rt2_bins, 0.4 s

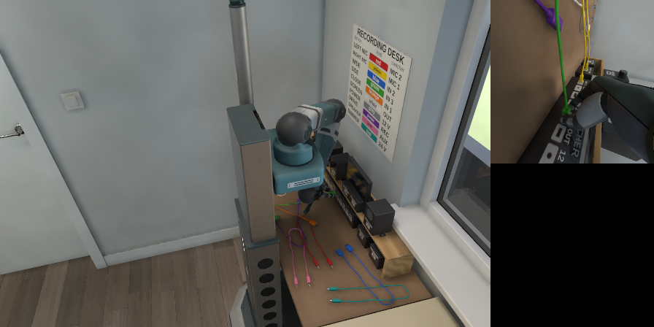R 297 191 47, 81 1 -59, 0 100 1, 7, tips 17 32 125, 16 61 127, 7 45 62. Base. Camera -257 -997 1219, 11 79 -60, 97 -21 -9

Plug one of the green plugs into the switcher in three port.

0 128 128 128 128 128 128 201 127 113 130 126 143 129 128 127 130 128 128 128
